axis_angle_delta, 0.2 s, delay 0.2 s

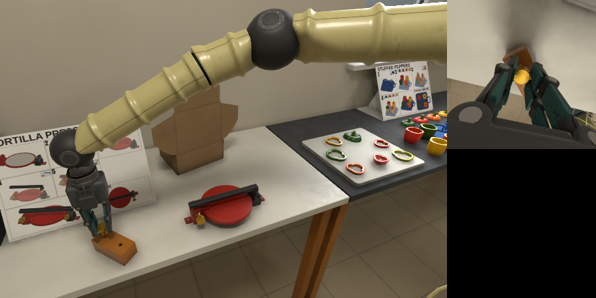R 991 -231 98, -1 0 -100, -90 -44 0, 22. Base. Camera 637 212 621, 6 -85 -53, -100 -7 0

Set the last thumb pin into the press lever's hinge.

position: 0.0 0.1 1.5; gripper: 1.3
base: 0.0 0.0 0.0
